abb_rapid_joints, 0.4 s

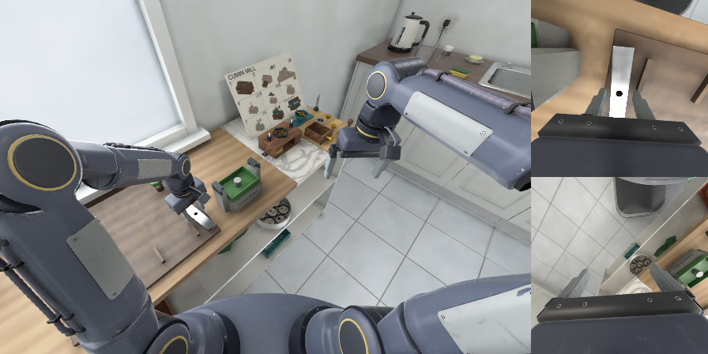R joints 0 4 16 93 -20 88 17, 386 -224 264, 0 0 -100, 0 100 0, 110. L joints -16 26 -19 110 -17 46 62, 424 228 38, -1 0 -100, -78 62 1, 48. Torso joints 491. Base. Camera 50 -2 641, 66 -2 -76, -2 -100 0
T_ROB_R: MoveAbsJ [0.3,4.5,16.0,93.4,-20.5,88.1,17.5], vmax, fine, tool0;
T_ROB_R: g_MoveTo 110.0;
T_ROB_L: MoveAbsJ [-15.7,26.3,-19.0,110.1,-16.8,46.0,61.8], vmax, fine, tool0;
T_ROB_L: g_MoveTo 47.9;
Set_torso [490.7];
Set_base [0.0,0.0,0.0];

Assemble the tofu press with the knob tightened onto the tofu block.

T_ROB_R: MoveAbsJ [0.3,4.7,16.0,93.1,-20.5,88.2,17.5], vmax, fine, tool0;
T_ROB_L: MoveAbsJ [-14.7,28.0,-18.9,110.5,-16.6,43.5,61.5], vmax, fine, tool0;
T_ROB_L: g_MoveTo 8.1;
